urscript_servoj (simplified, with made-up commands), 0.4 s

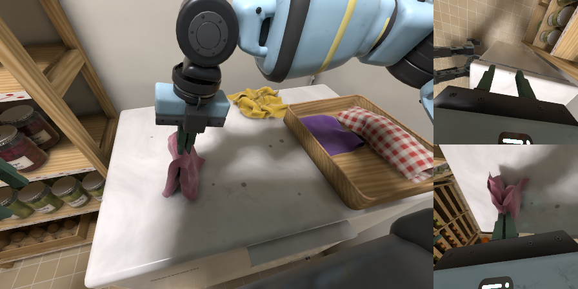R joints 139 26 -92 107 109 -76 81, 452 -19 127, 0 26 -96, -1 -96 -26, 3. L joints 139 59 -88 122 -74 99 -26, 419 262 131, 0 0 -100, 100 -1 0, 44. Torso joints 341. Base. Camera 212 -21 390, 65 -18 -74, -26 -96 0
right: servoj([2.4206, 0.4564, -1.6033, 1.8667, 1.9008, -1.3254, 1.4149])
right: rq_move(249)
left: servoj([2.4200, 1.0326, -1.5377, 2.1302, -1.2843, 1.7304, -0.4550])
left: rq_move(152)
set_torso([0.341])
set_base([0.000, 0.000, 0.0000])

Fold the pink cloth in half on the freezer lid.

right: servoj([2.3430, 0.6236, -1.5836, 1.9693, 1.8667, -1.2378, 1.3459])
right: rq_move(255)
